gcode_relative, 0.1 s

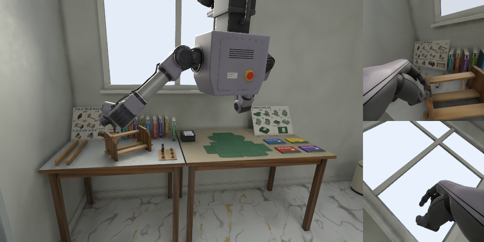R 578 -314 1440, 78 -12 -61, 62 11 77, 11, tips 15 28 124, 22 65 125, 5 43 74, -11 40 66, -27 38 59. L 500 522 1041, 35 -31 -88, -83 -54 -14, 0, tips 15 -37 124, 21 -58 126, 5 -45 63, -12 -43 56, -28 -40 51. Base. Camera -796 530 1438, 90 -34 -28, -35 -94 2

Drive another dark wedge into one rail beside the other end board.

T1 G91 G1 X0.0 Y0.0 Z0.0 A0.0 B0.0 C0.0 S12.0
M100 (base) 5.2 12.8 0.6
